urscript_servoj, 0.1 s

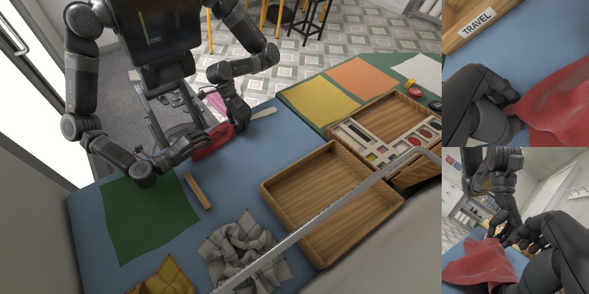R joints 28 33 -35 84 128 -72 -91, 397 -61 48, -9 77 -63, -8 63 77, 59, tips 15 8 124, 21 82 125, 4 81 126, -13 82 122, -27 83 110. L joints 38 31 -64 127 8 -104 79, 381 105 14, 0 0 -100, -98 -21 0, 4, tips 16 -40 122, 21 -57 125, 4 -59 125, -13 -54 122, -28 -56 109. Torso joints 266. Base. Camera 824 -219 663, -50 28 -82, 52 85 -2
servoj([0.4879, 0.5750, -0.6162, 1.4685, 2.2366, -1.2501, -1.5858]) # right
rq_move(99) # right
set_thumb([0.015, 0.008, 0.124]) # right
set_index([0.021, 0.082, 0.125]) # right
set_middle([0.004, 0.081, 0.126]) # right
set_ring([-0.013, 0.082, 0.122]) # right
set_little([-0.027, 0.083, 0.110]) # right
servoj([0.6582, 0.5490, -1.1224, 2.2160, 0.1464, -1.8173, 1.3727]) # left
rq_move(246) # left
set_thumb([0.016, -0.040, 0.122]) # left
set_index([0.021, -0.057, 0.125]) # left
set_middle([0.004, -0.059, 0.125]) # left
set_ring([-0.013, -0.054, 0.122]) # left
set_little([-0.028, -0.056, 0.109]) # left
set_torso([0.266])
set_base([0.000, 0.000, 0.0000])

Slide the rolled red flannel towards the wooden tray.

servoj([0.4959, 0.5850, -0.6219, 1.4755, 2.2212, -1.2454, -1.5736]) # right
rq_move(110) # right
set_thumb([0.015, 0.012, 0.124]) # right
set_index([0.021, 0.079, 0.125]) # right
set_middle([0.004, 0.078, 0.126]) # right
set_ring([-0.013, 0.078, 0.122]) # right
set_little([-0.028, 0.083, 0.110]) # right
servoj([0.6569, 0.5494, -1.1236, 2.2142, 0.1457, -1.8152, 1.3732]) # left
rq_move(255) # left
set_thumb([0.016, -0.044, 0.121]) # left
set_index([0.021, -0.053, 0.124]) # left
set_middle([0.004, -0.057, 0.124]) # left
set_base([0.000, 0.000, 0.0002])
